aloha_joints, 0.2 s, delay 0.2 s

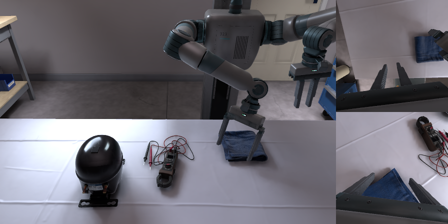R joints 101 9 -114 88 -98 78 119, 687 -37 39, 30 -23 -93, -62 -79 0, 126. L joints 124 34 -118 102 -67 83 66, 588 217 205, -1 10 -99, 12 -99 -10, 34. Torso joints 571. Camera 1460 -239 733, -83 -7 -56, -8 100 0
[2.168, 0.597, -2.065, 1.786, -1.165, 1.449, 1.144, 0.27, 1.771, 0.150, -1.992, 1.541, -1.712, 1.365, 2.076, 0.98, 0.571]

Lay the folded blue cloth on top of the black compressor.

[2.168, 0.597, -2.064, 1.786, -1.165, 1.449, 1.145, 0.27, 1.737, 0.141, -2.019, 1.541, -1.762, 1.343, 2.109, 0.66, 0.572]
